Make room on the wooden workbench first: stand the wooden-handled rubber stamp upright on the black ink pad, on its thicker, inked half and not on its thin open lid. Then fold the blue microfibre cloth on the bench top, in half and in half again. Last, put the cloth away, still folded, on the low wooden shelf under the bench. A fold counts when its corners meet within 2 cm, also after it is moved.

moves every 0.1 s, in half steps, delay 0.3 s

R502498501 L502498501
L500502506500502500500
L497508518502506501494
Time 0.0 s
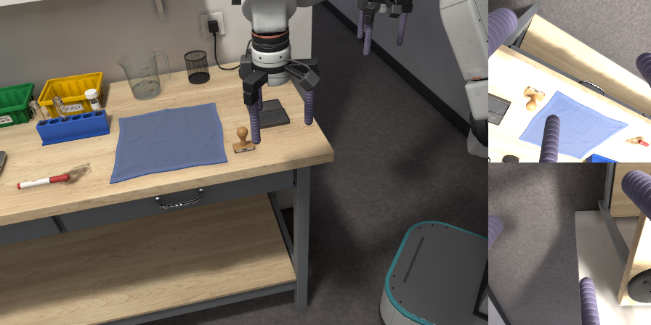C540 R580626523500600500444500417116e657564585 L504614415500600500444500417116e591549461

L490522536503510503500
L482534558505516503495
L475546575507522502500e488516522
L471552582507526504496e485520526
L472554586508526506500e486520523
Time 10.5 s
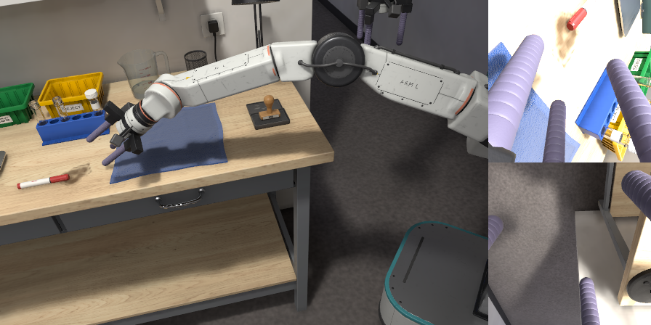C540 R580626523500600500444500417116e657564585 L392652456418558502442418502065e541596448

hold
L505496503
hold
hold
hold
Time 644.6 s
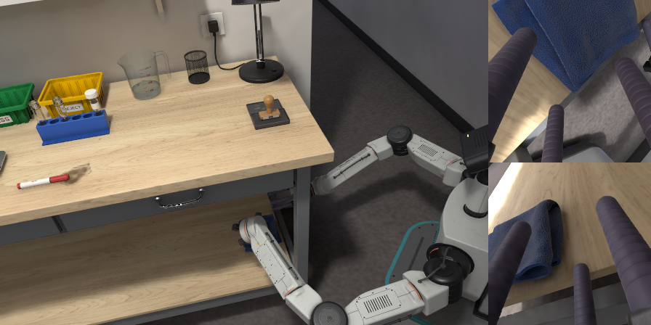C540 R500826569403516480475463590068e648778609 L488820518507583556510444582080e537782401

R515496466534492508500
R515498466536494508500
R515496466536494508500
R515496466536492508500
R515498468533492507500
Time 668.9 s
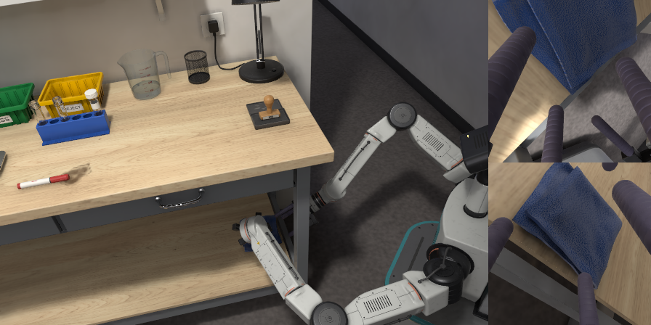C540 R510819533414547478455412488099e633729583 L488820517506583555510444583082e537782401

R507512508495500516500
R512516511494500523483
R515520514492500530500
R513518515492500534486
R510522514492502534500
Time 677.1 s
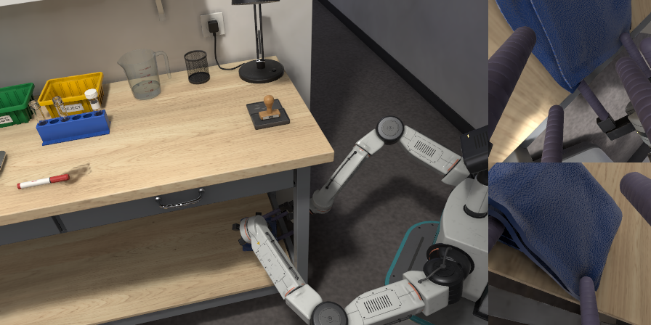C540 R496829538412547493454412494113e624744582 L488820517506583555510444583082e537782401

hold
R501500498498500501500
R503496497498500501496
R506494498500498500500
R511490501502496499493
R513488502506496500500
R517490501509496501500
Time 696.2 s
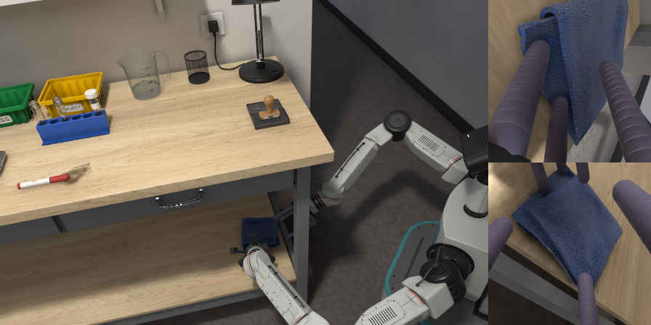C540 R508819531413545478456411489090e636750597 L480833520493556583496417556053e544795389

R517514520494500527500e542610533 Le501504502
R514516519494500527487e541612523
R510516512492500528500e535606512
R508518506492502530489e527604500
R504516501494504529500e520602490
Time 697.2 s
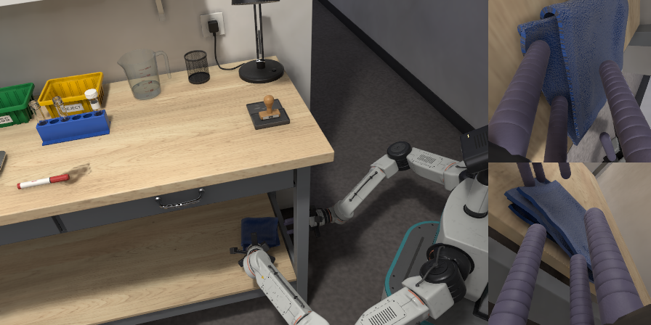C540 R513828536402499478501400500036e651799606 L480833520493556583496417556053e544796389

R501502496497502511500
hold
R500500500501500502497
R501498502
hold
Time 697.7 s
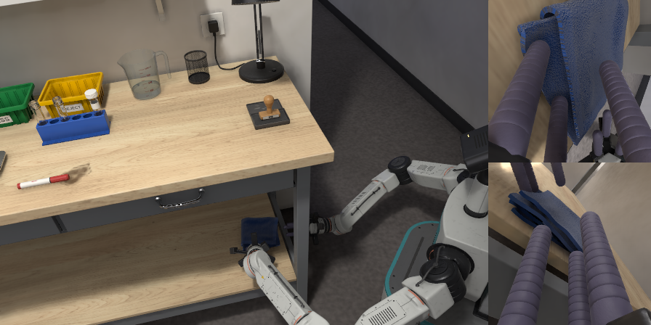C540 R513831535403483481517401504032e653816600 L480833520493556583496417556053e544796389

hold
hold
hold
R501496502501500496504 L502498499
R501492502501498491514 L502490499
R499486504503498482500e494450523 L502484499
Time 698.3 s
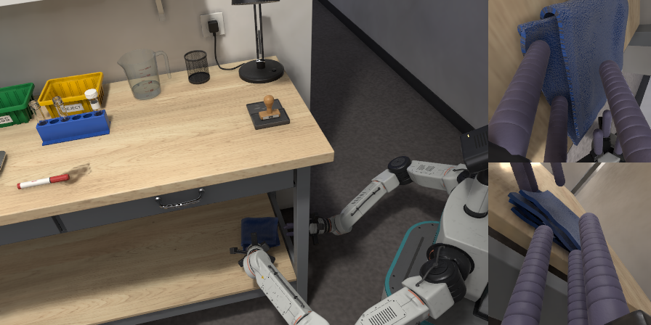C540 R513831535403482481517402503029e653816600 L480833520493556583496417556053e544796389

R502484506505496475522e488424529 L501480502
R502482506506496473500e486408529 L501478502
R502484506508496470500e484404524 L502478499
R500482508502496472506e486408517 L502476499
R493484519489498476500 L500470500
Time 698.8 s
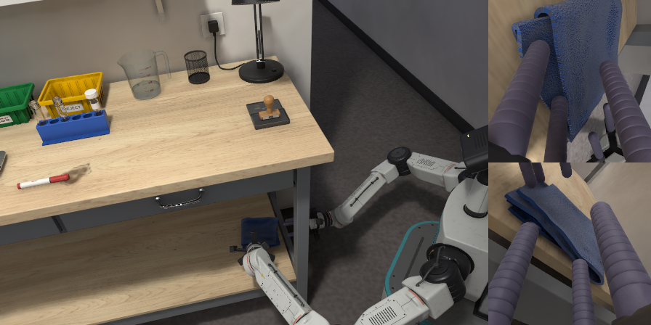C540 R513828536402497478503400501055e652806605 L480830520493556582496417556053e544795389

R486488529477502480500 L501466502
R481492533471506486500 L502470501
R481492533465506490500 L502476501
R481494533464506492500
R481492533464508492503
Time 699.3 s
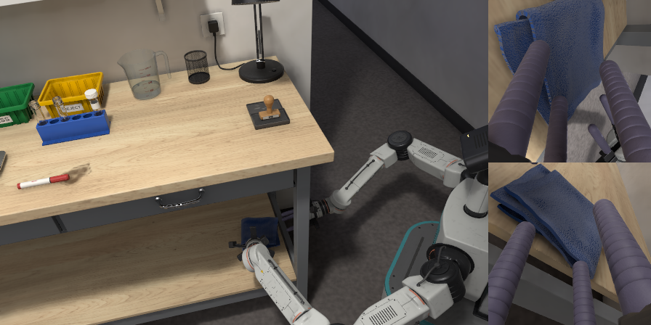C540 R511825541404516476481402510061e650786609 L480823520493556582496417556053e543792389

R481494533464508492500
R481490533467508493504
R482492531466508492500
R482492531464508492500
R482494531465508494500
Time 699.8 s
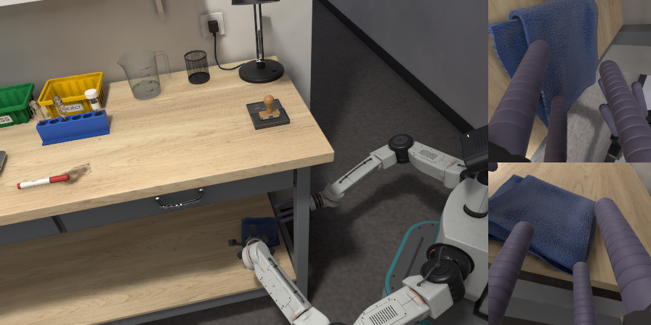C540 R505824550404516477475413543065e652791609 L480822520493556582496417556053e543791389

R482494531465508494500
R480490531464508492500
R482492531466508492503
R483490532467508493500
R481494533465506494504
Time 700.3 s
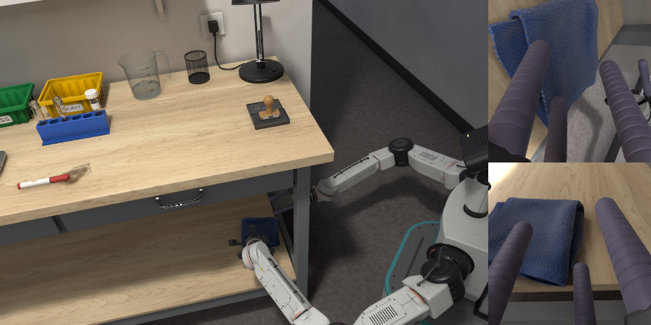C540 R500822559404516479473435571065e652795608 L480822520493556582496417556053e543791389

R481494533464506492500
R480492531466508492500
R482490529469508493500
R485494526474506496500
R491496519482504497500
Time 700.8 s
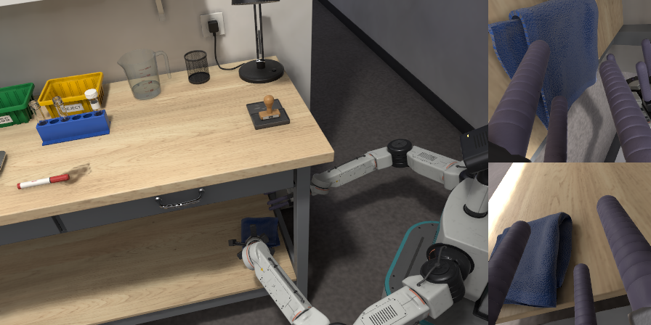C540 R495821568404517480475465590069e650795607 L480822520493556582496417556053e543791389

R495498512491502497500
hold
hold
hold
hold
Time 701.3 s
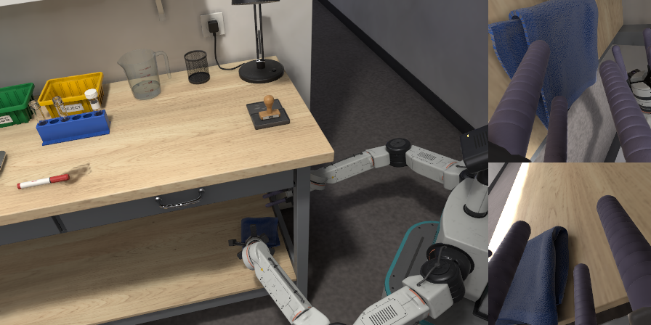C540 R491820573403517481478483596069e648794606 L480822520493556582496417556053e543791389

R499496498502498501500 L505498503501498498512
R498496494508496500496 L511502509501494496540
R494498487516492499500 L519506515500488494540e503508497
R490500482522490497491 L524508518502486493540e501504498
R490502480528486496500 L519516513500488494515e501502498
R490498480532484496496 L511516507
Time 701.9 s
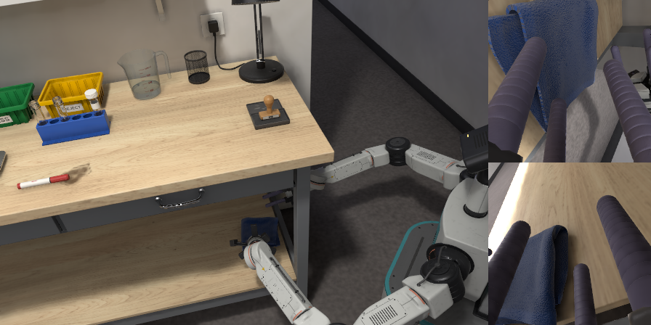C540 R491820572404518479475478594066e647792606 L482822522492556582492417556072e543791389

R488500481532484496500 L505516503500498500500
R488502483532486496496 L502516501
R490500480532486496500 L500514500
R490500480532484496496 L500514500
R490500482532484496500 L502512499
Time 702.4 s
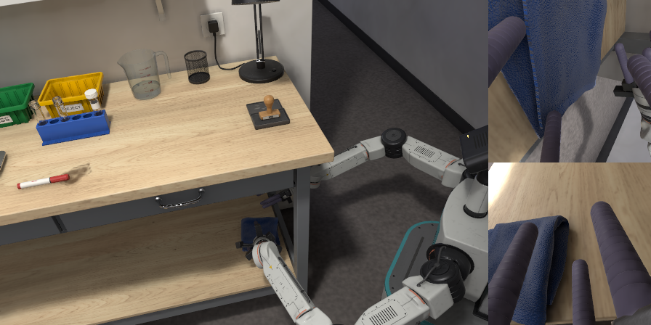C540 R487821566408528473462454581052e640777603 L485827524488556582485417554101e543792388

R490500482532486496495 L502510499
R490500480532486495500
R488500483532484495496
R488500483532484496500
R488502483532484496496
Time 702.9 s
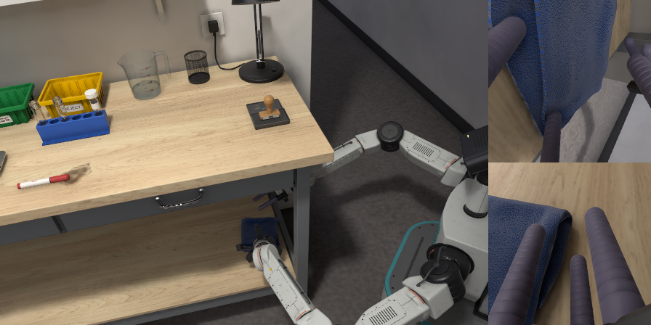C540 R484821561413539470451434557043e631763596 L485830524488556582485417554101e544793388

R490500482532486496500
R490500482532486496495
R488500483532484496500
R488500483530486497497
R490504486526488496500
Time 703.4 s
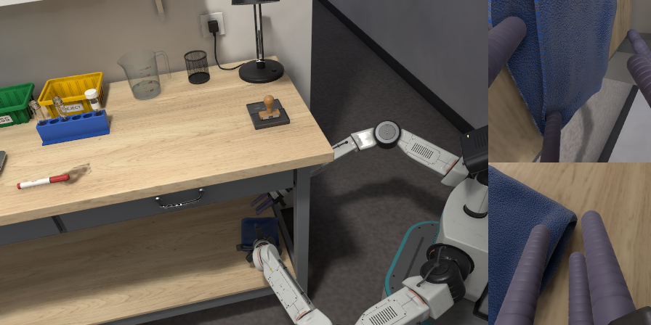C540 R481822556419552472442423526031e623751584 L485830524488556582485417554101e544793388

R492510488522490497500
R496516493514494498500
R499520498
R502520499
R502518499
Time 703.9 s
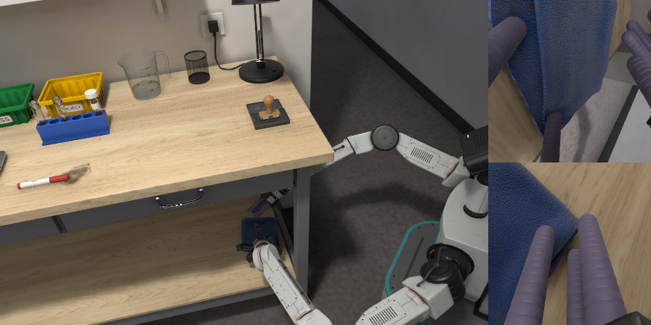C540 R478824552424560476438421499027e617746572 L485830524488555582485417554101e544793388

R500514500501500502500
R500514500
R502516499
R502516499
R500514500
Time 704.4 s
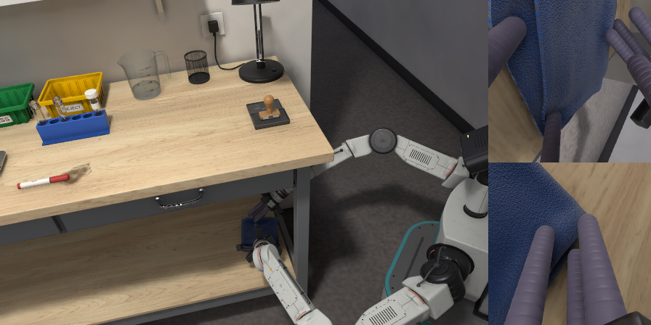C540 R478830552424561477438422498027e615749572 L485830524488556582485417554101e544793388

R500510500
R502506499
hold
hold
R502500501500500500495
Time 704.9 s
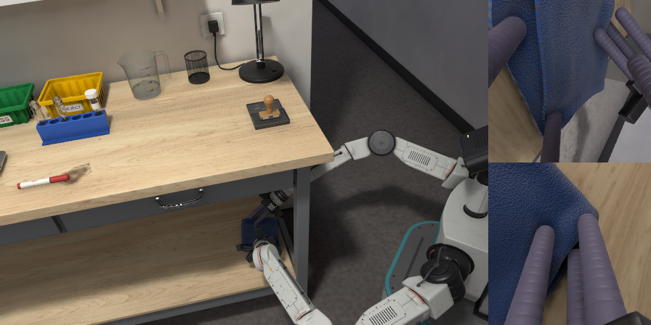C540 R478834552424561477438421498027e615752572 L485830524488555582485417554101e544793388

R502500501500500500491
R502500501
R501500502500500500494
R501500504
R501500504500500500494
R503500503500500500494
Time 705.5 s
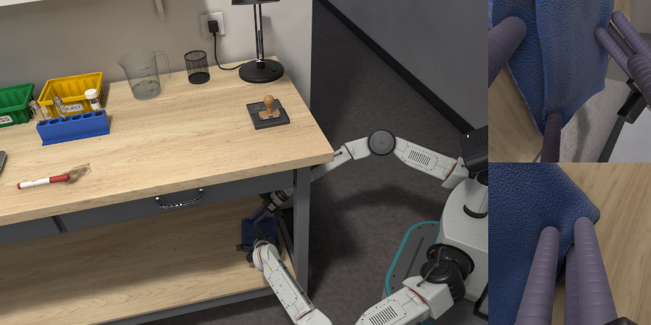C540 R478834552424561477438421498018e615752573 L485830524488555582485417554101e544793388

hold
hold
hold
hold
hold
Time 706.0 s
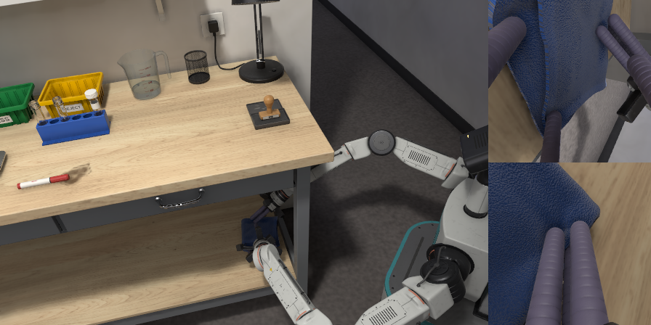C540 R478834553424561476438422498009e615752573 L485830524488555582485417554101e544793388

R501496502
R501492502
R501486502
R502484499
R502486499
R502490499
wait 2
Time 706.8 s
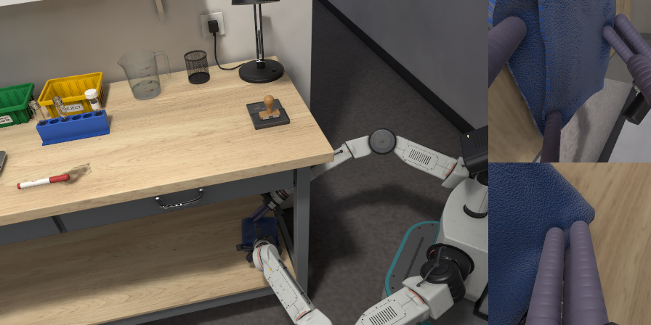C540 R478832553424561477438422498009e615751573 L485830524488555582485417554101e544793388

R500496500
hold
hold
hold
R498498499
R493498496
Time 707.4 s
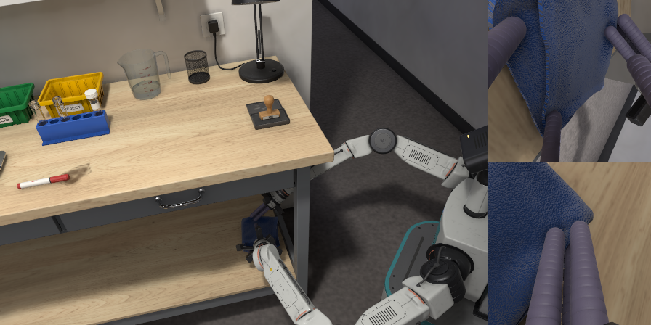C540 R478831553424561476438422498009e616750573 L485830524488555582485417554101e544793388

R490498495
R488496495
R489496497
R488496495
R488496495
R488496495
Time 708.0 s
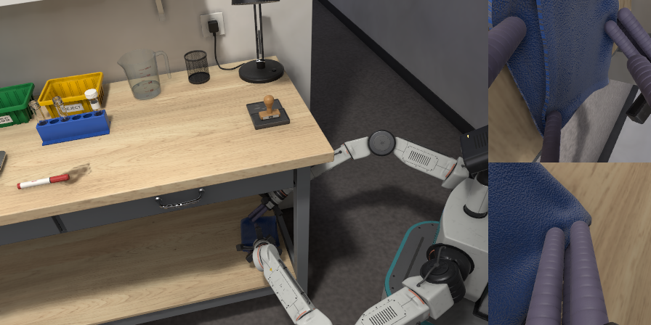C540 R476831552424561476438422498009e614751571 L485830524488555582485417554101e544793388

R489496497
R491496497
hold
hold
hold
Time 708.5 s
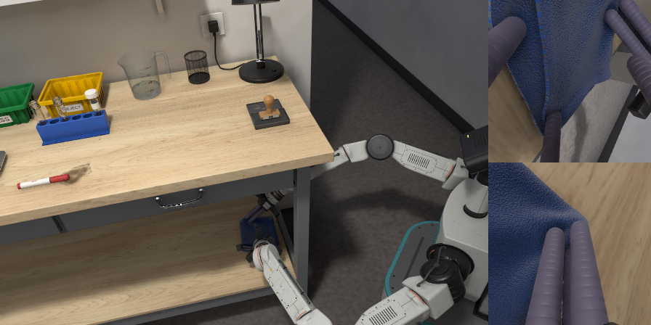C540 R473830551424561476438422498009e612753568 L485830524488556582485417554101e544793388

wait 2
R500502500
R500506500
R498508501
R498508501
R500508500
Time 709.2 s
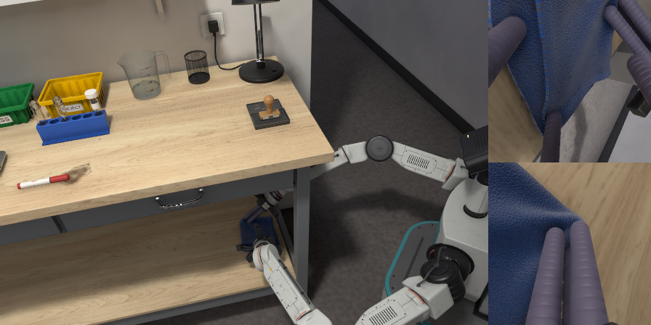C540 R472831550424561476438422498009e611754567 L485830524488555582485417554101e544793388

R500508500
R498508501
R498508501
hold
R500500500500500500504
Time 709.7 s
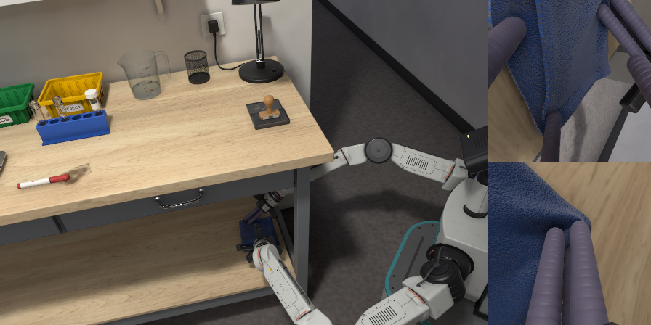C540 R471834551424561476438422498009e611757567 L485830524488556582485417554101e544793388

hold
R499500498500500500509
hold
R501498496500500500505
hold
